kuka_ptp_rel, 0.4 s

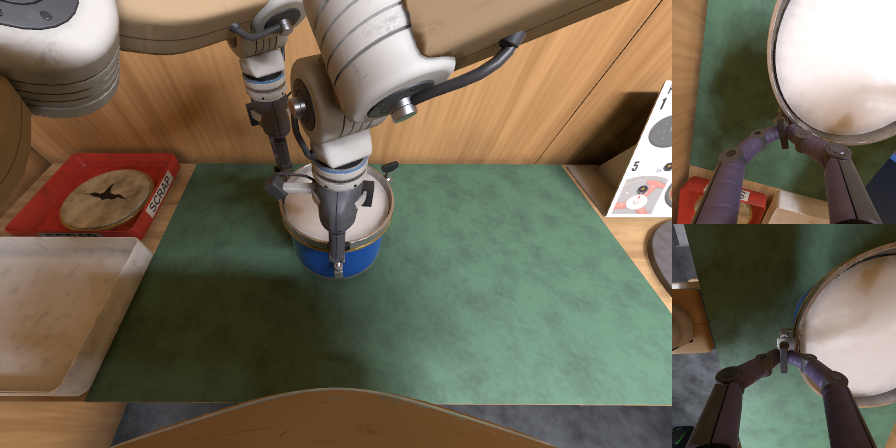R joints 140 -14 -123 99 -36 39 -147, 317 -4 176, -1 0 -100, 100 -8 -1, 1, tips 0 -9 146, 0 9 146. L joints 115 -13 -130 42 -76 48 165, 497 105 176, 0 0 -100, -92 -38 0, 2, tips 0 8 146, 0 -10 146. Torso joints 467. Base. Head 0 53. Camera 99 0 527, 59 0 -80, 0 -100 0

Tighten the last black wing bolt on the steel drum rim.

R: PTP_REL {A1 -1.53, A2 0.85, A3 2.10, A4 -0.26, A5 -3.61, A6 -0.72, A7 12.81}
R: GRIP(0.0)
R: SET_thumb({thumb_x 0.0, thumb_y 8.8, thumb_z -11.6})
R: SET_index({index_x 0.0, index_y -11.1, index_z -16.8})
L: PTP_REL {A1 1.60, A2 0.86, A3 -2.10, A4 4.36, A5 4.71, A6 1.40, A7 -11.72}
L: GRIP(0.0)
L: SET_thumb({thumb_x 0.0, thumb_y -8.7, thumb_z -10.1})
L: SET_index({index_x 0.0, index_y 10.4, index_z -16.7})
